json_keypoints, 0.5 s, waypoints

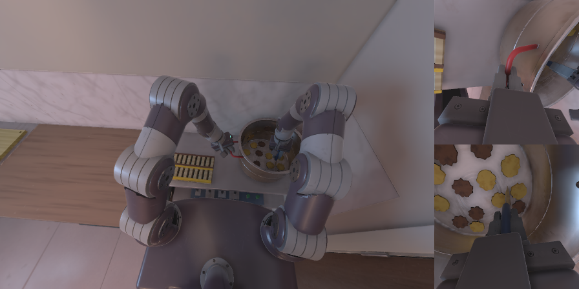R 432 -270 913, -8 -14 -99, -30 -94 16, 18. L 422 -30 947, 11 -49 -86, 16 -85 50, 9. Base. Camera 13 6 1613, 55 5 -84, 9 -100 0
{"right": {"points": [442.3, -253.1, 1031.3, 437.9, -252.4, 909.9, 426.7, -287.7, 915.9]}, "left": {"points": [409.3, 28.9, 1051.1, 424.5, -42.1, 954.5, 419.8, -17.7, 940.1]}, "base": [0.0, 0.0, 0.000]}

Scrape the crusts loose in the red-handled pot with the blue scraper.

{"right": {"points": [436.4, -271.3, 1029.4, 429.4, -278.5, 909.4, 423.4, -297.3, 912.6]}, "left": {"points": [409.3, 29.0, 1051.4, 423.6, -38.3, 952.6, 420.4, -21.3, 942.6]}, "base": [-0.1, -0.1, 0.000]}
